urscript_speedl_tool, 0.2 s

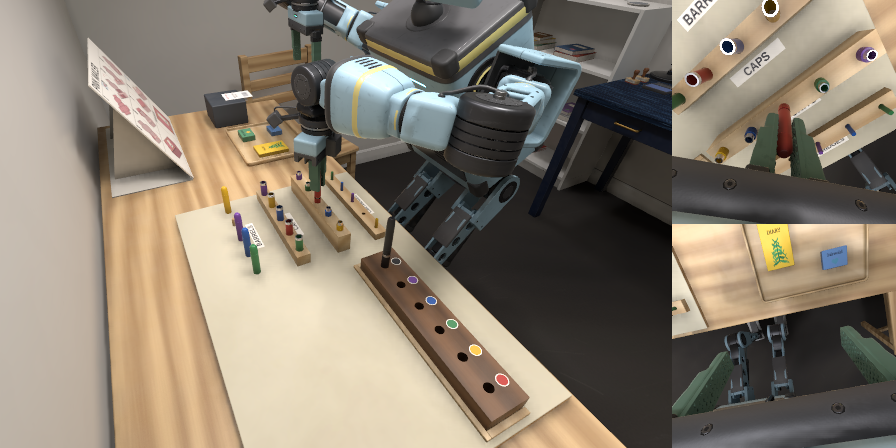R -72 289 1035, 0 100 0, -47 0 88, 110. L -29 430 669, -1 100 0, 39 0 92, 13. Base. Camera 534, 1 63 78, 100 -2 0

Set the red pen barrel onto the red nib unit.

speedl(in_tool([0.000, 0.000, 0.000, 0.00, 0.00, 0.00]), a=5) # right
rq_move(0) # right
speedl(in_tool([0.000, 0.000, -0.010, 0.00, 0.00, 0.00]), a=5) # left
rq_move(254) # left
set_base([0.000, 0.000, 0.00])
